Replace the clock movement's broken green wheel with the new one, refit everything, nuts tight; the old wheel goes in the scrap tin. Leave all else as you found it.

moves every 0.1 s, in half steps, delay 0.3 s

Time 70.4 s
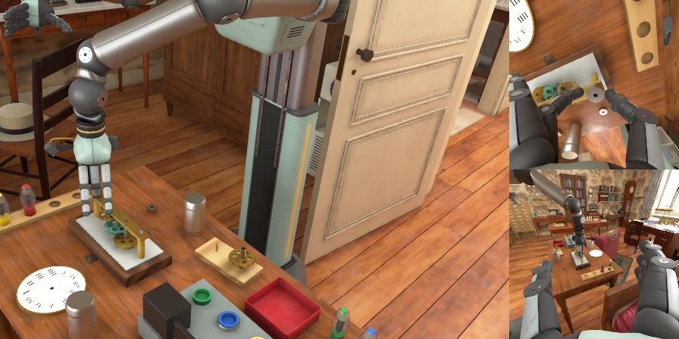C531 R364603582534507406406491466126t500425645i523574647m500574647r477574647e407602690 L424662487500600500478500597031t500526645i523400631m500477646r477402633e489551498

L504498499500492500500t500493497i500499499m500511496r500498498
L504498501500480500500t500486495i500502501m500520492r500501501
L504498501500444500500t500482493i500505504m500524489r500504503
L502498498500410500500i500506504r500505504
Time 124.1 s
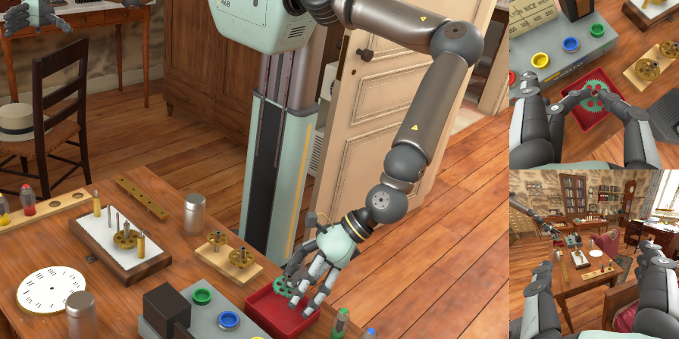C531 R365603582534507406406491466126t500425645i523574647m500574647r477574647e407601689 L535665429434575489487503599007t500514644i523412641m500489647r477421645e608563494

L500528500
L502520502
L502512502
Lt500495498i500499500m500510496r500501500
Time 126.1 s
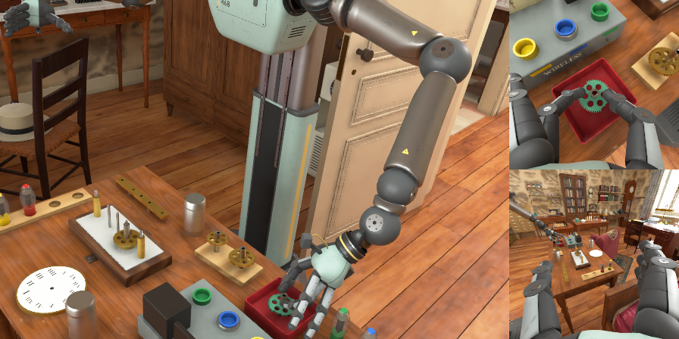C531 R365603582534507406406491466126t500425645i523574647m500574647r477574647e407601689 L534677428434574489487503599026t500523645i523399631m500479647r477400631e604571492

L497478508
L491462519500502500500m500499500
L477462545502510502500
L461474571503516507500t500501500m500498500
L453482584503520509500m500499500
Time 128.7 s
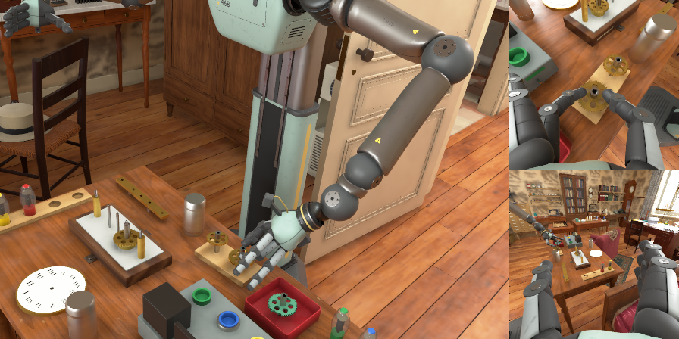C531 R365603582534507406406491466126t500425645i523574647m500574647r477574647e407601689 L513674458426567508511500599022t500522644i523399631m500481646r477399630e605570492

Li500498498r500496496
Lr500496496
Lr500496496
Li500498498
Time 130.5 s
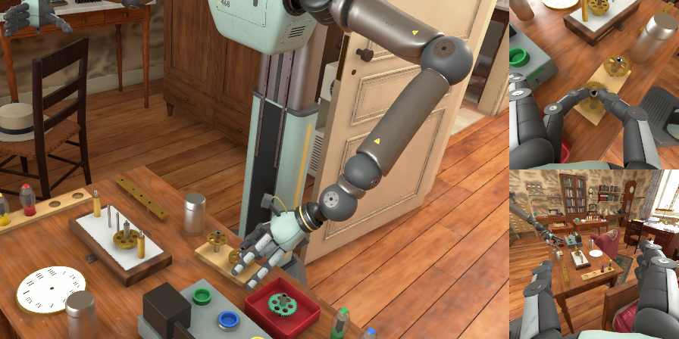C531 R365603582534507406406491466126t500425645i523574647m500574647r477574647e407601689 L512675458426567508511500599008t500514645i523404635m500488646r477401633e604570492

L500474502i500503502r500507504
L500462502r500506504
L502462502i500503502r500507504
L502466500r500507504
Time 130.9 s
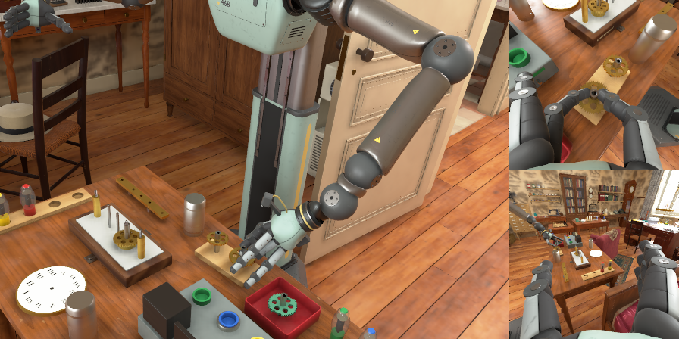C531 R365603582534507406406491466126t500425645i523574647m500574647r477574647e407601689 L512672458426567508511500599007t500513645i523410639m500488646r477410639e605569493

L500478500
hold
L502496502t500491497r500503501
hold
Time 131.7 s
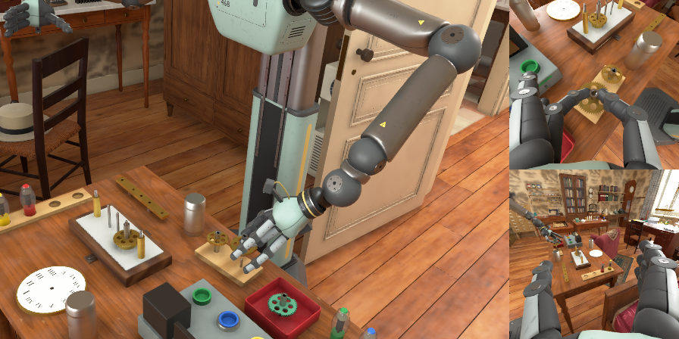C531 R365603582534507406406491466126t500425645i523574647m500574647r477574647e407601689 L512666458426567508511500599007t500513645i523413641m500488646r477421644e607564494

L477494505500504500500
L452488511500506498500
L427480515498510498500
L410476517498512500500
L402476519498514500500
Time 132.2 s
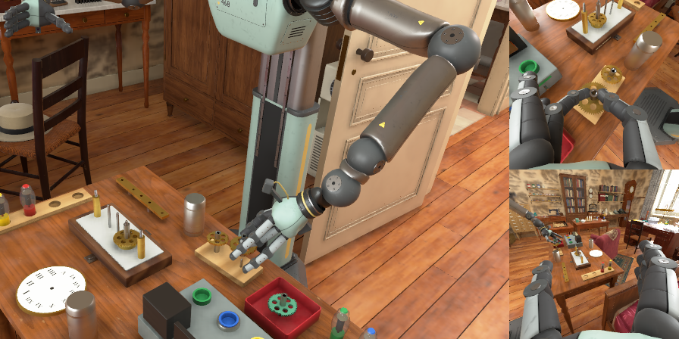C531 R365603582534507406407491466126t500425645i523574647m500574647r477574647e407601689 L511665458426567509512500599007t500513645i523413641m500488646r477421645e607565493

L400476519498516498500
L398474519500516500500
L402476518500514500500
L402476521498514500500
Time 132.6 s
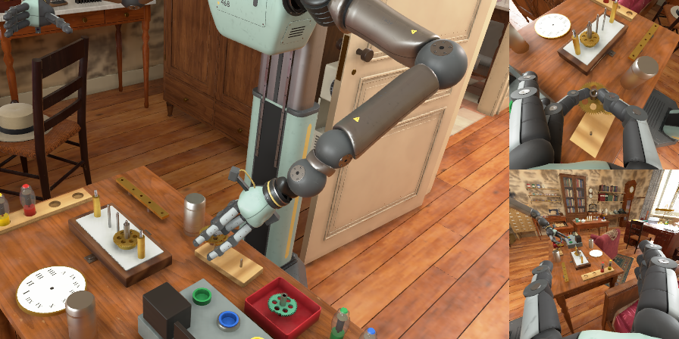C531 R364603582534507406406491466126t500425645i523574647m500574647r477574647e406601689 L492661461428568514520501598007t500513645i523413641m500488646r477421645e600573489

L402474519498514500500e417526471
L402474519500514502500e411522472
L406476518500512502500e411516476
L414480517500512502500e416516483
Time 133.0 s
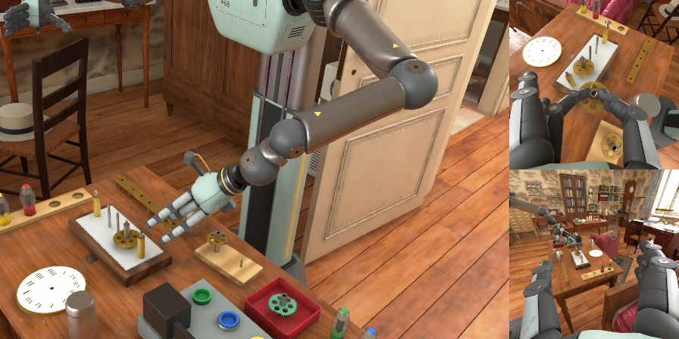C531 R364603582534507406406491466126t500425645i523574647m500574647r477574647e407601689 L470656466430568522531501595007t500513645i523413641m500488646r477421645e585582483

L433484514498510502500
L454488511500508500500
L471490506500504500500
L483492504
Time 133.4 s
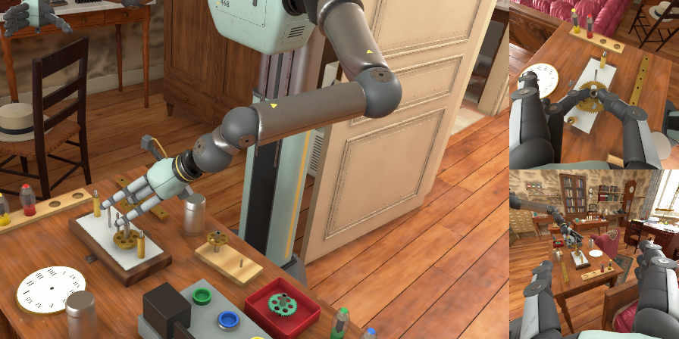C531 R364603582534507406406491466126t500425645i523574647m500574647r477574647e407602690 L448651470433568530542502591007t500513645i523413641m500488646r477422645e564586478

L493496503
L498496502
hold
L502498500
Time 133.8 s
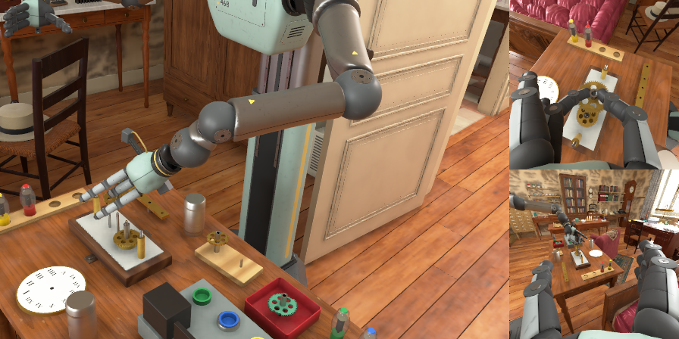C531 R364603582534507406406491466126t500425645i523574647m500574647r477574647e407602690 L441650471433568532544502590007t500513645i523413641m500488646r477422645e559587477

hold
hold
hold
L502498500500502500500
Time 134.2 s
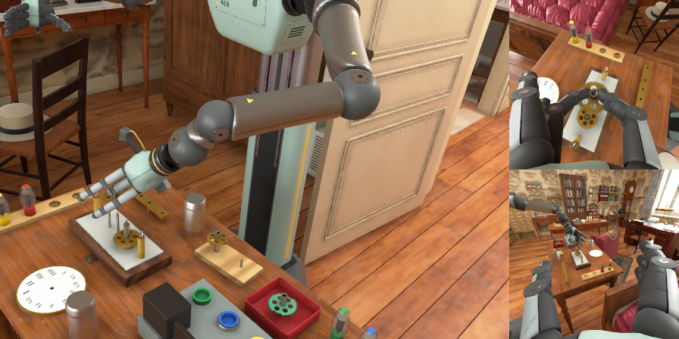C531 R364603582534507406406491466126t500425645i523574647m500574647r477574647e407602690 L441650471433568531544502590007t500513645i523413641m500488646r477422645e558587477

L502500500
L504508503
L506520503500500498500
L504522501
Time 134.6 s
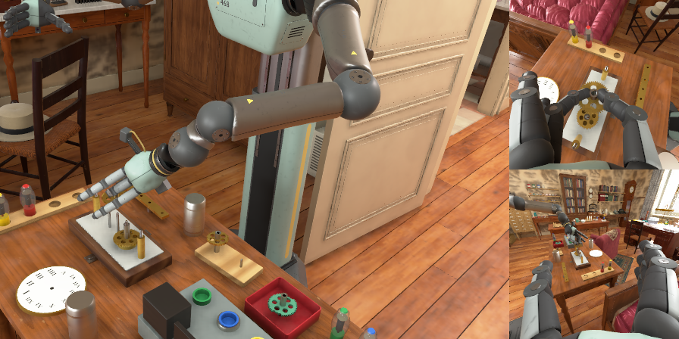C531 R364603582534507406406491466126t500425645i523574647m500574647r477574647e407602690 L441650471434568532545502590007t500513645i523413641m500488646r477422645e558587477

L502518500
L502520500
L504520501
L504514501
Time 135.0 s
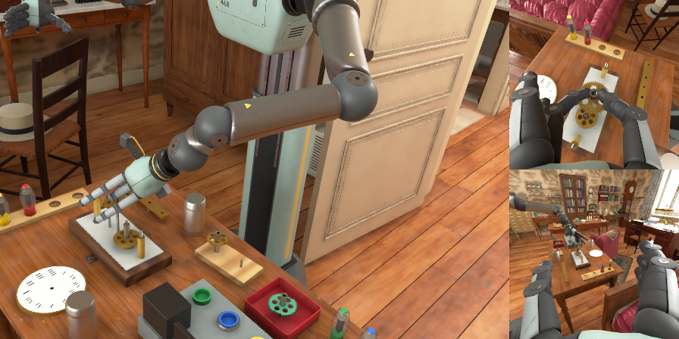C531 R364603582534507406406491466126t500425645i523574647m500574647r477574647e407602690 L441653471434568532545501589007t500513645i523413641m500488646r477422645e557588477

hold
hold
hold
L502516502
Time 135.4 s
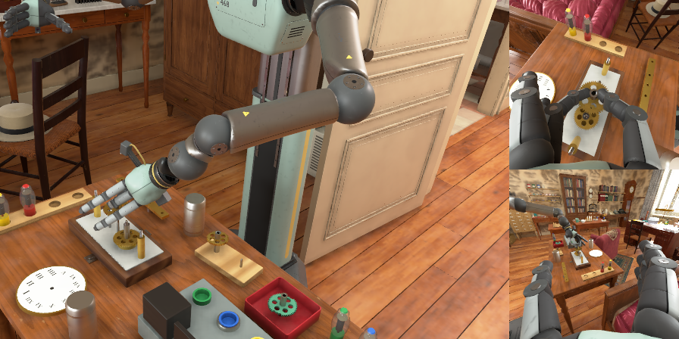C531 R364603582534507406406491466126t500425645i523574647m500574647r477574647e407602690 L441658471434568532545501589007t500513645i523413641m500488646r477422645e557590478

L502536502
L502546502
L504542501
L504534501
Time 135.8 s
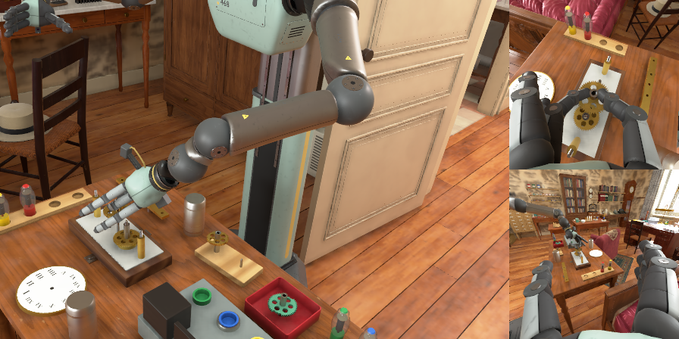C531 R364603582534507406406491466126t500425645i523574647m500574647r477574647e407602690 L441662472434568532545501589007t500513645i523413641m500488646r477422645e556591479

L502522500
hold
L504500501
hold
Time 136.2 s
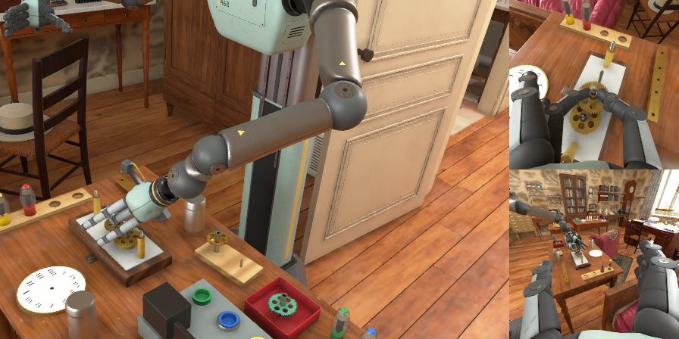C531 R364603582534507406406491466126t500425645i523574647m500574647r477574647e407602690 L441669471434568532545501589007t500513645i523413641m500488646r477422645e554594480

hold
Lt500494497m500509497
Lt500498499m500503499
Lt500501500m500499500
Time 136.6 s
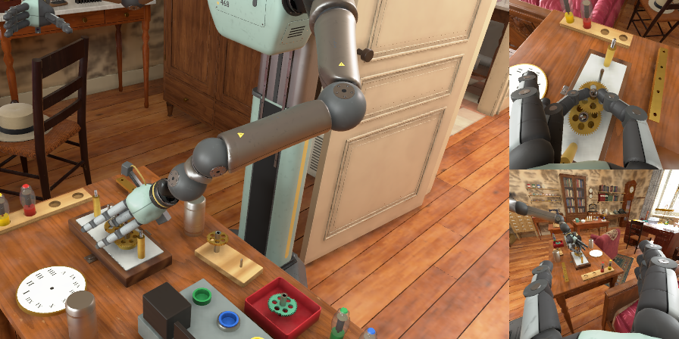C531 R364603582534507406406491466126t500425645i523574647m500574647r477574647e407602690 L441670471434568532545501589007t500513645i523413641m500488646r477422645e554595480

hold
Lt500501500
Lt500501500m500499500
Lt500503500m500497500
Lt500508500i500495497m500493500r500492496
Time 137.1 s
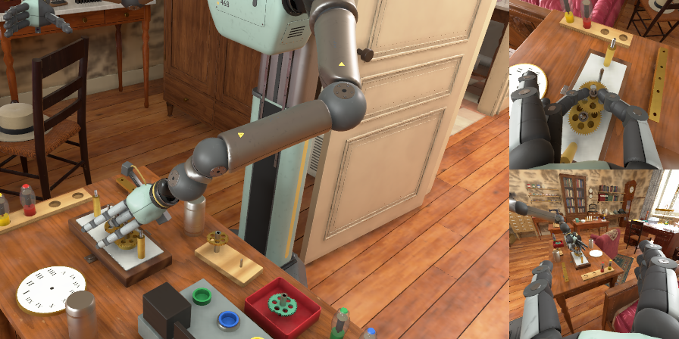C531 R364603582534507406406491466126t500425645i523574647m500574647r477574647e407602690 L441670471434568532545501589010t500514645i523413641m500486646r477422645e554595480

Lt500508500i500492494m500493500r500484491
Lm500496500r500483490
Li500492494r500485490
Li500491493r500490492
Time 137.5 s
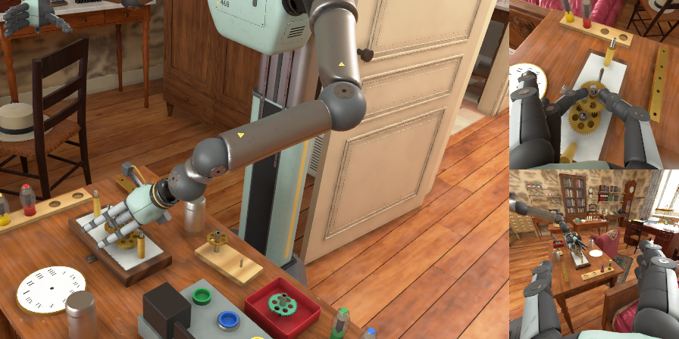C531 R364603582534507406406491466126t500425645i523574647m500574647r477574647e407602690 L441670471434568532545501589018t500518645i523411640m500482646r477418643e554595480

L502494502i500493494r500493494
L502476500
L510456500i500498498e515476492
L538448500500496500500i500496497
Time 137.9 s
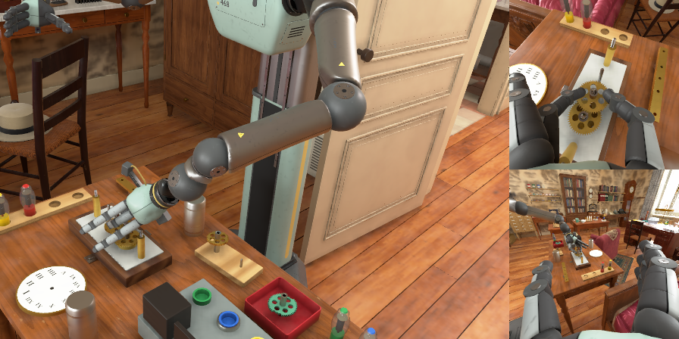C531 R364603582534507406406491466126t500425645i523574647m500574647r477574647e407602690 L441670472434568532545501589026t500523645i523400631m500479646r477400631e554595480

L567450500500492500500t500501500m500499500
L587456497502488500500i500497497
L600460497502488500500i500499499
L604476498502488500500
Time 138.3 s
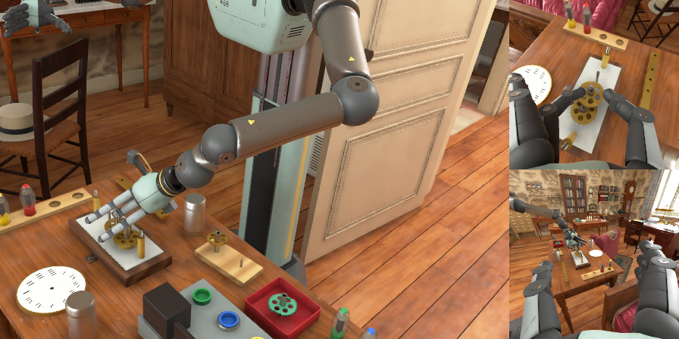C531 R364603582534507406407491466126t500425645i523574647m500574647r477574647e407601690 L448660471433568530542501591026t500523645i523398630m500479646r477398630e564589479

L604492498500488500500t500501500m500499500
L604512498502488500500
L600524497502488502500
L602532497502488502500
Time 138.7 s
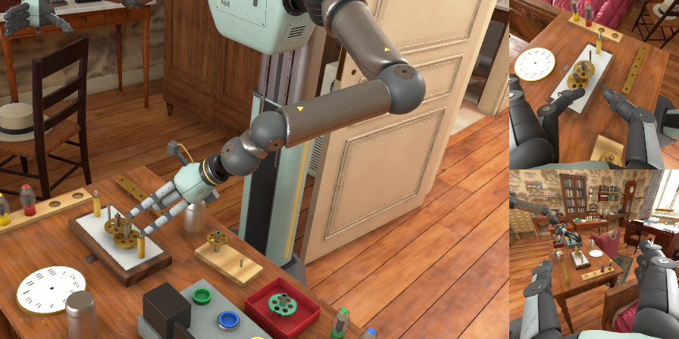C531 R365603582534507406407491466126t500425645i523574647m500574647r477574647e407601690 L467655470431568524534501594027t500524645i523397629m500478646r477398630e581583482

L595532498502490502500
L583530498500490502500
L567524500500492500500
L549518499500494500500
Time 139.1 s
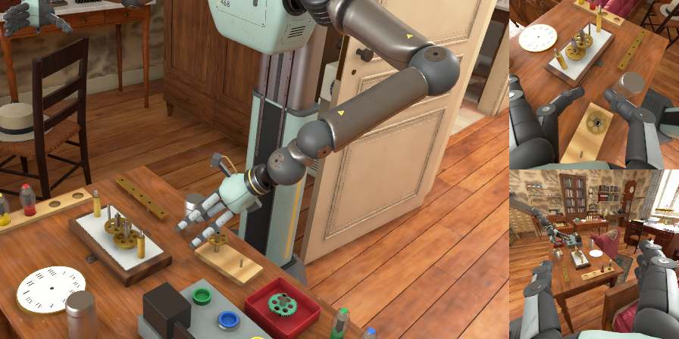C531 R365603582534507406407491466126t500425645i523574647m500574647r477574647e407601689 L489660469429568518525500597029t500524645i523397629m500478647r477398629e598575488

L531510499502496500500
L518506501
L512504500500498500500
hold
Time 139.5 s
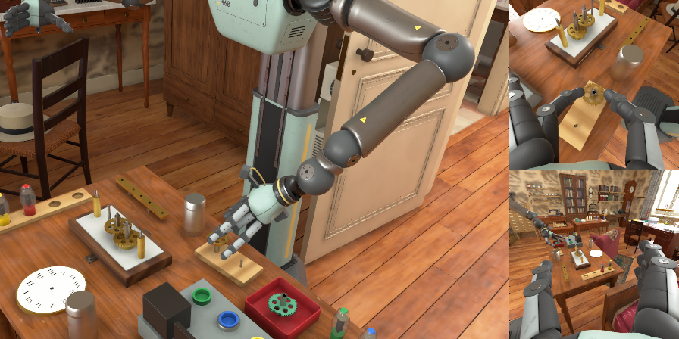C531 R365603582534507406406491466126t500425645i523574647m500574647r477574647e407601689 L501665469427567515520500598029t500524645i523397629m500478647r477398629e605568492

hold
hold
hold
hold
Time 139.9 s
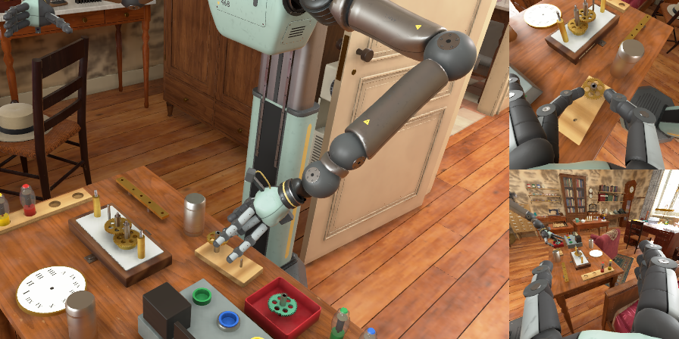C531 R365603582534507406406491466126t500425645i523574647m500574647r477574647e406601689 L503666468427567514519500598029t500524645i523397629m500478647r477398629e605568493

L489516504t500498500m500501500
L479532505t500495498i500503502m500506498r500502502
L477534505t500498500i500501500m500501500r500499500
L483524504t500499500i500499500
L489514504t500497499i500499500m500503499r500501501
L495508503t500499500i500499499m500500501r500500499
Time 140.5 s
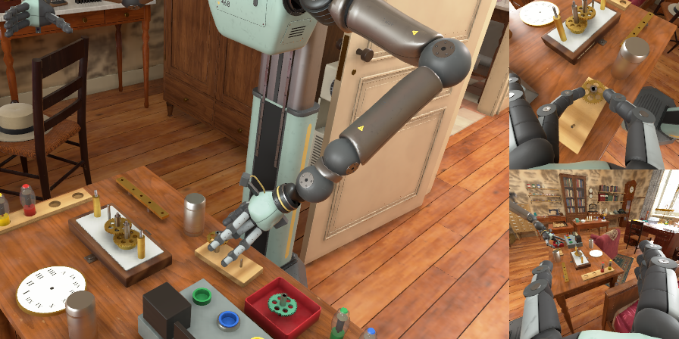C531 R365603582534507406406491466126t500425645i523574647m500574647r477574647e407601689 L500671469427567514519500598024t500522645i523399630m500480646r477399630e604571492

Lm500501500r500499499
L500500502t500496499i500502502m500505499r500499499
Lt500501500i500499499m500501500r500497497
Lt500497500i500501501m500505499r500498498
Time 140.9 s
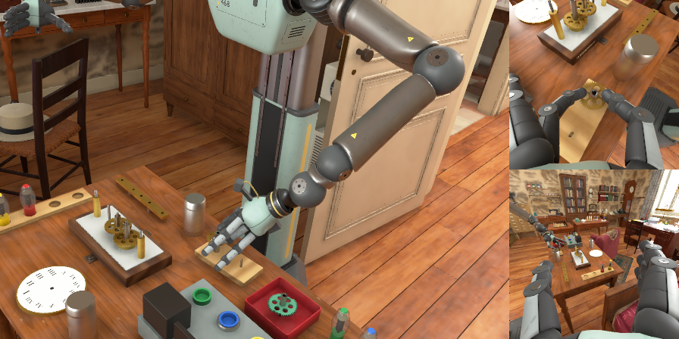C531 R365603582534507406406491466126t500425645i523574647m500574647r477574647e407601689 L498674469427567514519500598022t500521644i523398630m500481646r477400632e601575491

Lt500501501i500499499m500498501r500496496
Lr500497497
Lt500500501m500500501
Lt500496500m500504500
Lt500495500
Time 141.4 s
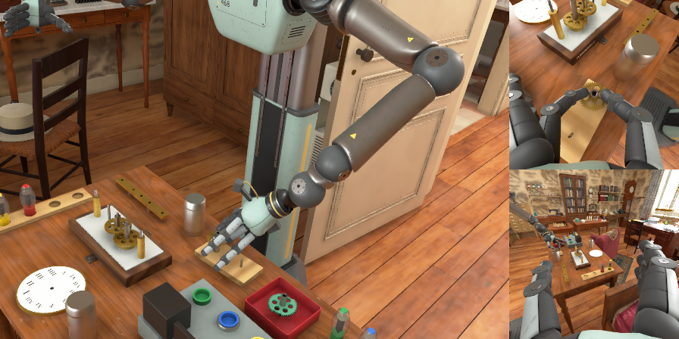C531 R365603582534507406406491466126t500425645i523574647m500574647r477574647e407601689 L498674469427567514519500598019t500520645i523398629m500483646r477401632e601575491

Lt500495500m500505500
Lt500495500m500504500
Lt500495500m500504500
Lt500499499m500501499
Lt500496498i500502502m500506497r500497497
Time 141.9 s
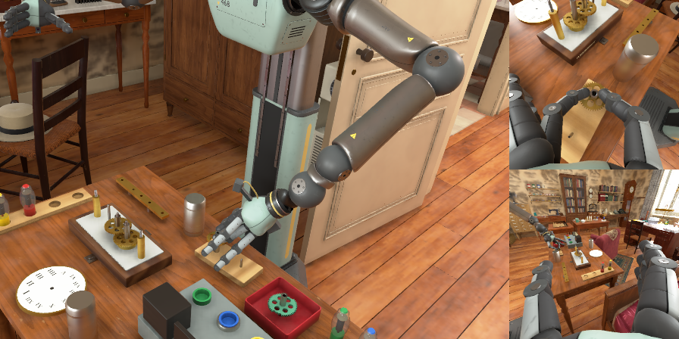C531 R365603582534507406406491466126t500425645i523574647m500574647r477574647e407601689 L498674469427567514519500598010t500515645i523397629m500487647r477401633e601575491

Lt500494497i500506505m500512495r500501500
Lt500492497m500513495r500504503
Li500506505r500505504
L502496500t500492497i500506505r500504503
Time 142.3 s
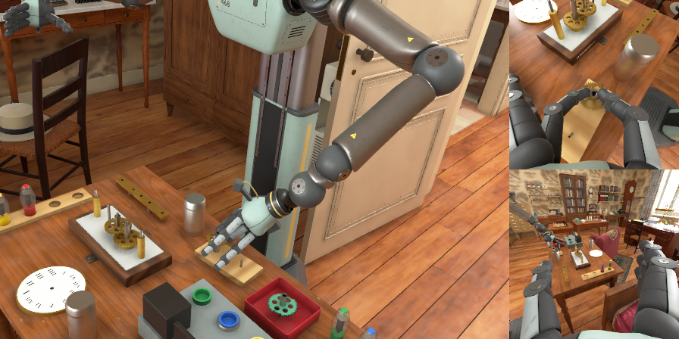C531 R365603582534507406406491466126t500425645i523574647m500574647r477574647e407601689 L498674469427567514519500598009t500514645i523398630m500487646r477402633e601575491

L502490500i500507505
L502474502i500507505r500502501
L502460502i500507504
L502460500i500507504r500502501
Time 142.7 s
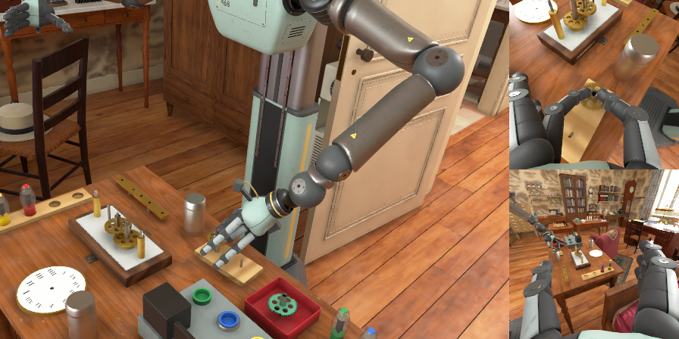C531 R365603582534507406406491466126t500425645i523574647m500574647r477574647e407601689 L498674469427567514519500598007t500514645i523405636m500488646r477409639e601575491

L502470502i500507504r500504502
L500482502i500507504r500505503
L500490500
Li500504502r500505502
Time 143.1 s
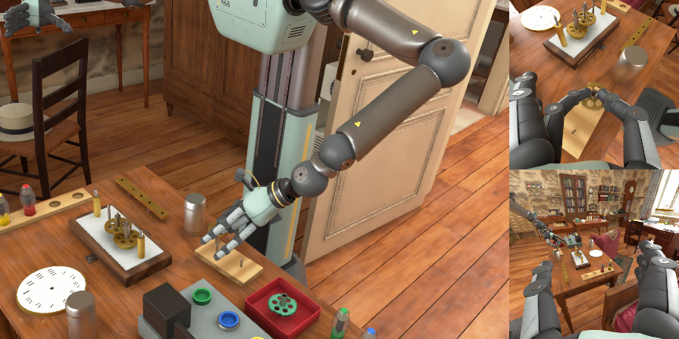C531 R365603582534507406406491466126t500425645i523574647m500574647r477574647e407601689 L498667469427567514519500598007t500514645i523414641m500488646r477411640e603571491

hold
hold
L477490505500504500500i500502500r500504502
L450480507498508500500
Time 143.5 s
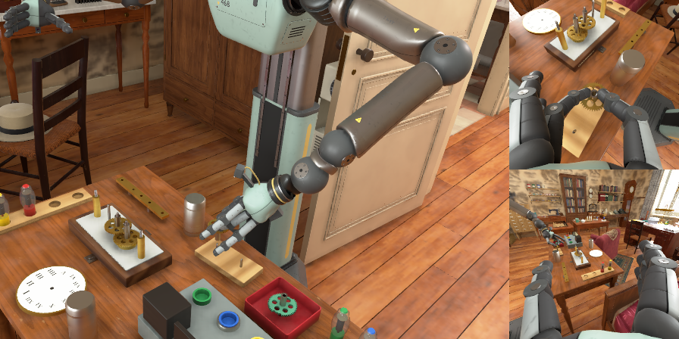C531 R365603582534507406406491466126t500425645i523574647m500574647r477574647e407601689 L498665469427567514519500598007t500514645i523420644m500488646r477417643e604570492

L424472511498512500500
L409468512498514500500e446540472
L401466513498516498500e434536468
L399464515498516498500
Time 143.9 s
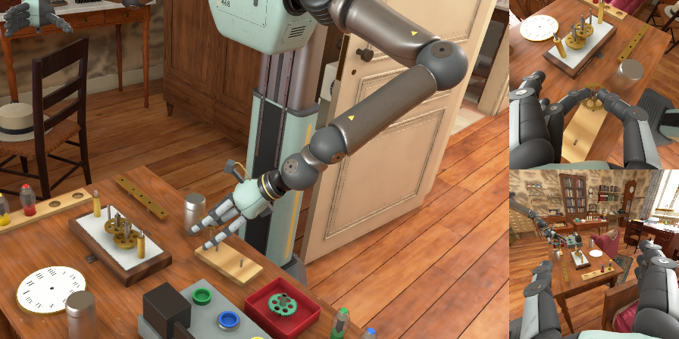C531 R365603582534507406406491466126t500425645i523574647m500574647r477574647e407601689 L488662471428567518524500597007t500514645i523422645m500488646r477422645e599574489

L401466513498516500500
L401466513500516502500
L399472515500514500500
L397476515498514500500
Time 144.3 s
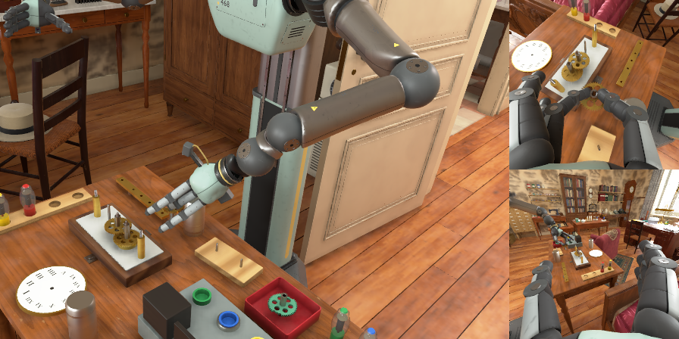C531 R364603582534507406406491466126t500425645i523574647m500574647r477574647e407601689 L469656473431568524534501594007t500514645i523422645m500488646r477422645e588580484

L409484512498514502500
L424490511500512502500
L446496508500508500500e432500494
L469496505500504500500
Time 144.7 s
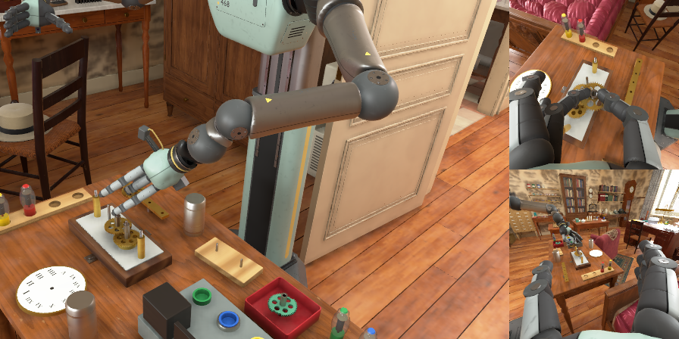C531 R364603582534507406406491466126t500425645i523574647m500574647r477574647e407601690 L447650476434568532545502589007t500514645i523422644m500488646r477422645e568587479

L483496504500504502500
L494498501
L496498499
hold
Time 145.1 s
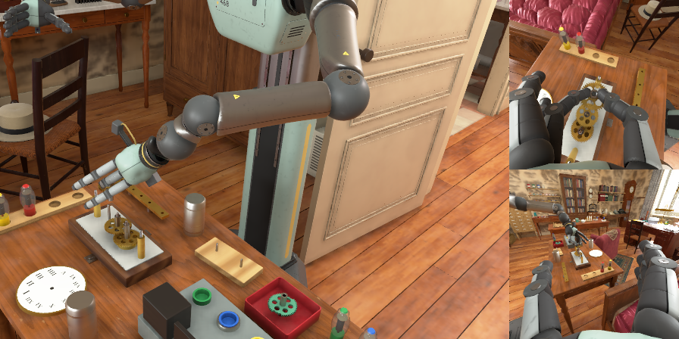C531 R364603582534507406406491466126t500425645i523574647m500574647r477574647e407601690 L436649478436568536550501587007t500514645i523422644m500488646r477422645e554587477

hold
hold
hold
hold
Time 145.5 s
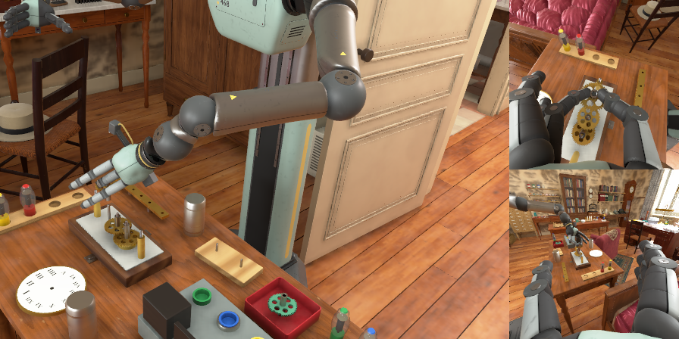C531 R364603582534507406406491466126t500425645i523574647m500574647r477574647e407601690 L434649478436568536550502586007t500514645i523422644m500488646r477422645e552588477

hold
L504498501
hold
L504498501
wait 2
L502510500
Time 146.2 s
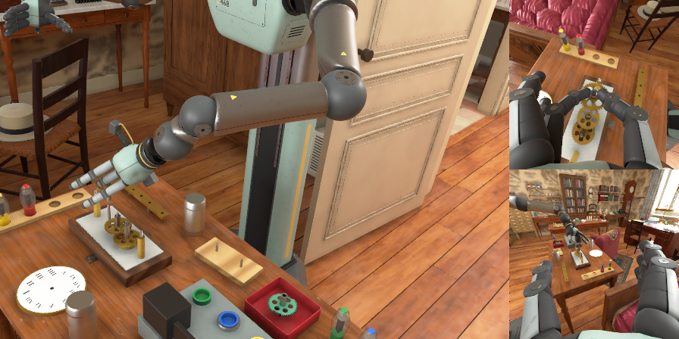C531 R364603582534507406406491466126t500425645i523574647m500574647r477574647e407601690 L435649478436568536550502586007t500514645i523422644m500488646r477422645e552588477

L502520500500500498500
L502522500
L502518498
L504520501
L504520503
